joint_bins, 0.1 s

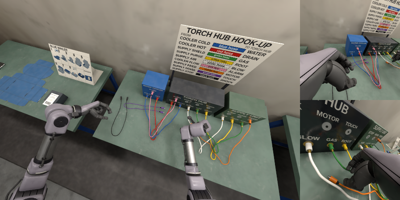R joints -6 -1 95 -36 -73 74, 407 -355 67, 7 1 -100, 38 -92 2, 23, tips 15 28 125, 22 66 125, 5 66 126, -11 40 66, -27 38 59. L joints 0 42 123 76 -74 28, 421 242 279, -29 -63 -72, -95 27 14, 22, tips 15 -28 124, 22 -66 126, 5 -66 125, -11 -40 66, -27 -38 59. Torso joints 632. Base. Head 0 64. Camera 222 0 874, 44 0 -90, 0 -100 0

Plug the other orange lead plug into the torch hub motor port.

130 128 125 127 129 129 60 128 128 128 128 128 128 128 128 128 128 128 128 128 128 128 128 128 128 128 128 128 60 128 128 128 128 128 128 128 128 128 128 128 128 128 128 128 128 128 128 128 128 128
